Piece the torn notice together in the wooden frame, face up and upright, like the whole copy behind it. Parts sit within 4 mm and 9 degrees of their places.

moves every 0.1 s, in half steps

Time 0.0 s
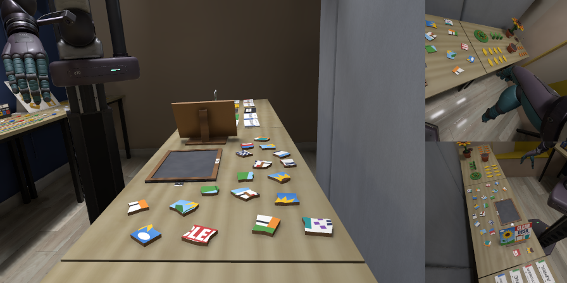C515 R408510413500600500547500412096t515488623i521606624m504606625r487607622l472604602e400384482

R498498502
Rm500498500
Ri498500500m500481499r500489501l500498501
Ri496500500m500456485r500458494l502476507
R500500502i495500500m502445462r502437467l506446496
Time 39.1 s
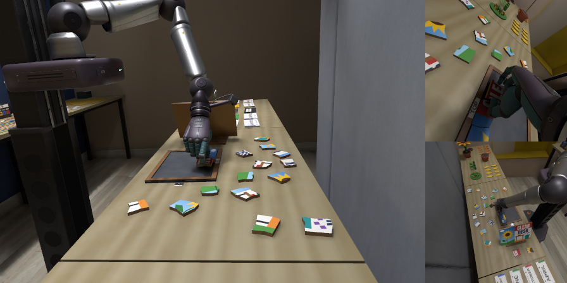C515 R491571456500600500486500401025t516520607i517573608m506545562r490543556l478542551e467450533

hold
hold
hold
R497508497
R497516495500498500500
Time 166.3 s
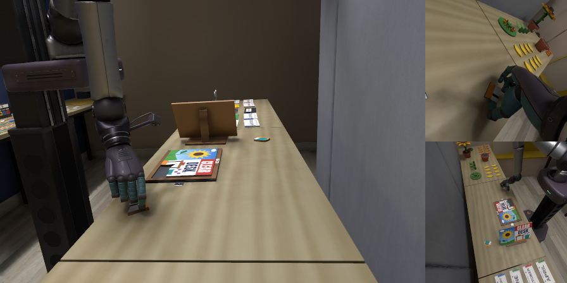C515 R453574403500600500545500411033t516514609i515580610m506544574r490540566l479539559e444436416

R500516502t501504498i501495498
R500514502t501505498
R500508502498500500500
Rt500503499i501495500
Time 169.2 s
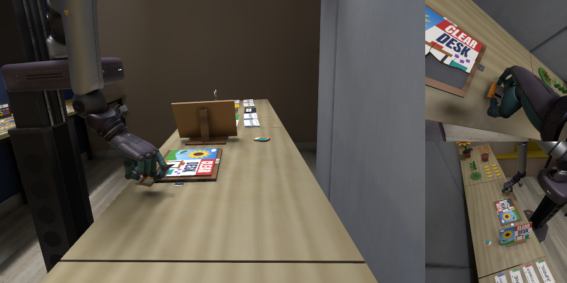C515 R455569424500600499599500484022t516520607i517571608m506545562r490543556l478541551e437431414

R504500577500394500500
R506500577500394500500
R505500579500394500500
R506500577500396500500
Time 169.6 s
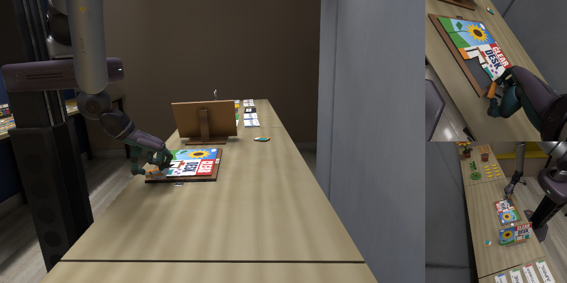C515 R456569437500600499589500545022t516520607i517571608m506545562r490543556l478541551e442430417

R503500579500396500500
R504500577502396500500
R504500575502398502500
R504504566500410502500
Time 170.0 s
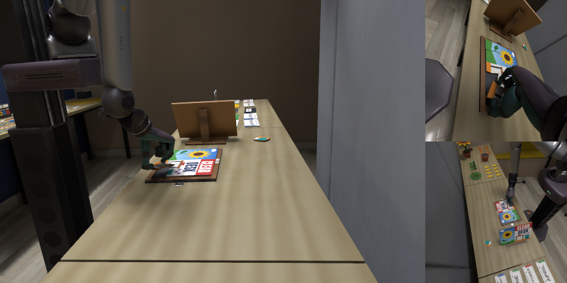C515 R457569450501600500547500588022t516520607i517571608m506545562r490543556l478541551e455430428

R502508556500426502500
R501512541500446500500
R501512525500466500500
hold
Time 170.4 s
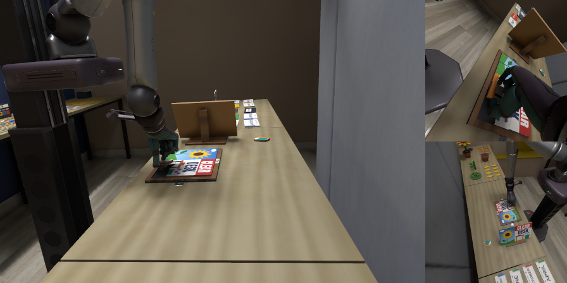C515 R458571457500600499514501599022t516520607i517571608m506545562r490543556l478541551e464432438

hold
R498500502
hold
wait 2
R498508500501502504500
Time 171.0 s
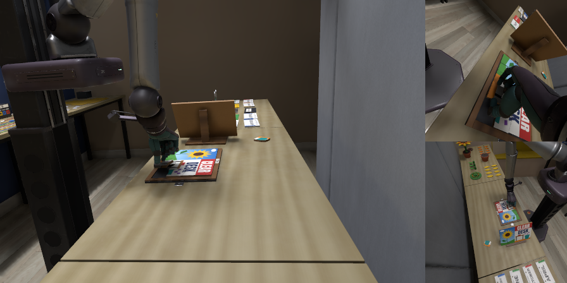C515 R458571458500600499510501600022t516520607i517571608m506545562r490543556l478541551e465433439

R498516502502504509500
R505516505
R510510508
R510504508
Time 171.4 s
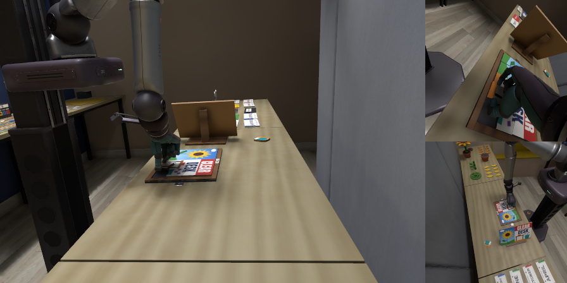C515 R458574459496600500511500599022t516520607i517571608m506545562r490543556l478541551e467435440

R505504505t500506498i501494498
Rt500502499i500498499
Rt500499500i500501500
Rt500496500i500503500
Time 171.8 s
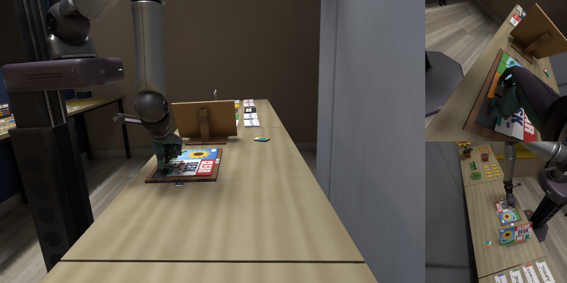C515 R459574460496600500511500599023t516520607i517571608m506545562r490543556l478541551e467436440

hold
Rt500499500i500503500m500499504r500499502l500499502
Rm500499506l501498503
hold
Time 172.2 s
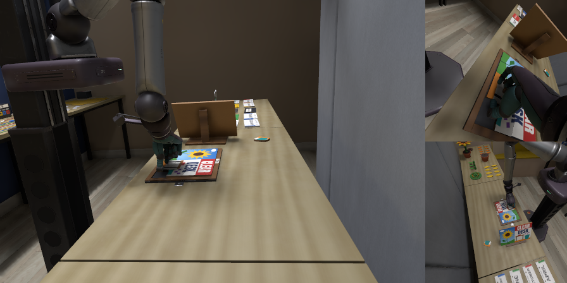C515 R459574460496600500511500599026t516518607i517574608m506544566r490542557l478540553e467436440

Rr500500502l500500502
Rl500500501
Rr500500502l500500501
Rl500500501
Rt500501499m500500502r500500502l500500502
R500492500m500500504l501500504
R502478500500502500500m500500505r500500502
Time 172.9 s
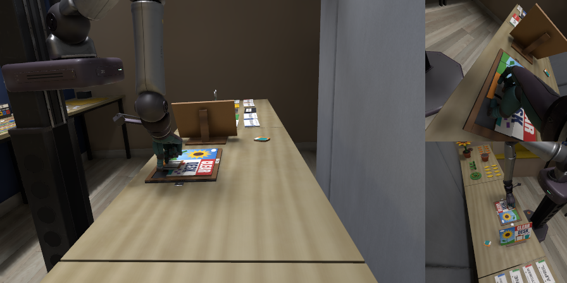C515 R459574460496600500511500599026t516519607i517575608m506544569r490542561l478540556e467436440

R518468500500508500500t499492507i499509507r500500502l501499502
R543466499500518500500i498509507r500500502l500500501
R575458502500530500500m500500501r500500502l500500501e491464514
R603444506500544498500e487448522
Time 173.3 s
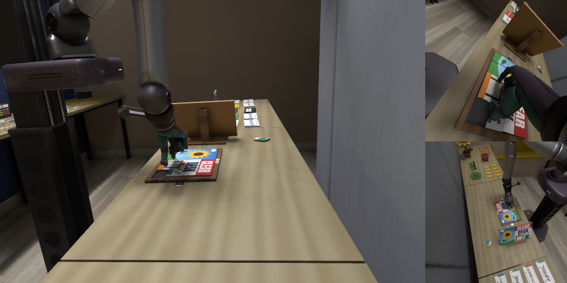C515 R466569460496600501520500598037t515511613i515583615m506544574r490542564l479539559e466430443

R622430512500558498500r500499501e483438529
R632428523500568498500r500499501e482436535
R636432532500576498500
R639440540500582498500r500499501
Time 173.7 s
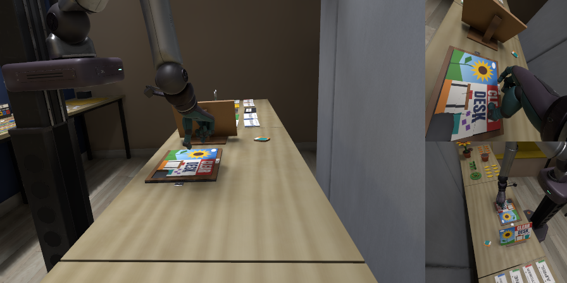C515 R488557463497600502554500584038t515511614i515584615m506544574r490541565l479539559e463420448

R637450546498586498500
R636458554498590498500
R630468561498590500500e524480606
R622478568498590500500e539492652
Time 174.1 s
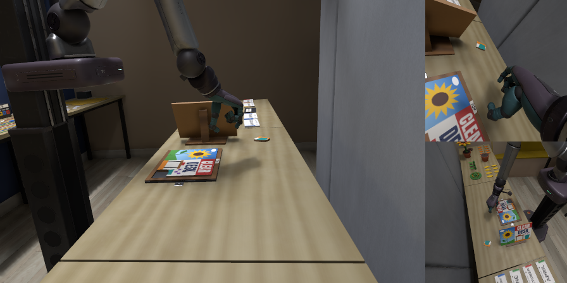C515 R511550471499600503589500546038t515511614i515584615m506544574r490540566l479539559e464414458

R619488575498588500500e542506693
R615498584496588499500
R611510592496588499500
R603520602496586499500
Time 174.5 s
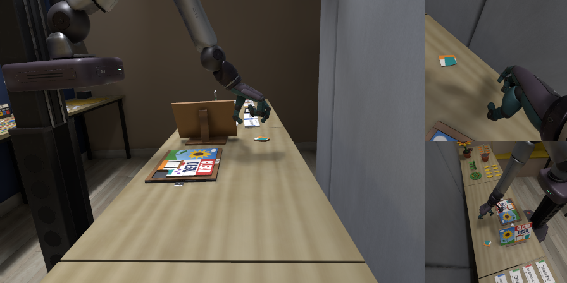C515 R532549484499600502600501496038t515511614i515584615m506544574r490540566l479539559e470417492

R591530610496582499500
R571540616497576497500
R552550618497568497500
R531558613497560497500
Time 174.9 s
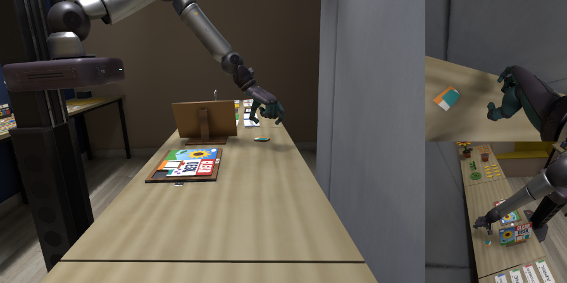C515 R545556503500600502587501451038t515511614i515584615m506544574r490540566l479539559e464438533

R512562605496552499500
R494564591498544500500
R483560576498536500500
R479548557500526500500
